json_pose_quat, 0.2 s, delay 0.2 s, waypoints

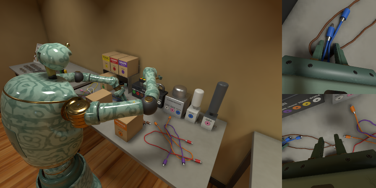R 625 -304 187, 25 -3 -97, -7 -100 1, 29. L 641 -11 18, 16 -51 -85, -95 -31 0, 29. Base. Camera -139 -745 732, 70 50 -51, 60 -80 4
{"right": {"position": [0.625, -0.304, 0.187], "rotation": [0.010, 0.991, -0.036, 0.126], "gripper": 0.029}, "left": {"position": [0.641, -0.011, 0.018], "rotation": [0.163, 0.779, -0.562, 0.223], "gripper": 0.029}, "base": [0.000, 0.000, 0.000]}

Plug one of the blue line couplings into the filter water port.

{"right": {"position": [0.625, -0.304, 0.188]}, "left": {"position": [0.639, -0.003, 0.054], "rotation": [0.161, 0.781, -0.563, 0.219]}}
